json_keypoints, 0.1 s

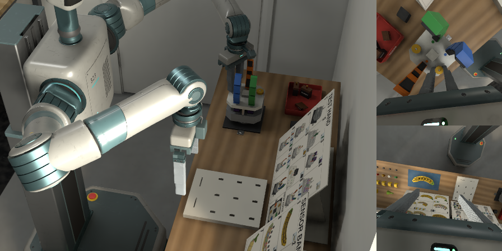R 483 -360 414, 0 0 -100, 0 100 0, 128. L 500 328 127, 0 0 -100, -61 -79 0, 26. Base. Camera 702 -1270 1435, -17 71 -68, 98 22 -1
{"right": {"points": [483.5, -359.9, 534.4, 483.3, -433.8, 414.3, 483.2, -285.8, 414.5]}, "left": {"points": [500.3, 328.0, 246.7, 486.5, 310.4, 126.6, 514.2, 346.6, 126.8]}, "base": [0.0, 0.0, 0.000]}

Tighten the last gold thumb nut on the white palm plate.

{"right": {"points": [483.8, -359.9, 534.3, 483.6, -433.8, 414.2, 483.5, -285.8, 414.3]}, "left": {"points": [500.3, 328.6, 247.0, 485.4, 305.5, 126.9, 516.8, 351.4, 127.1]}}
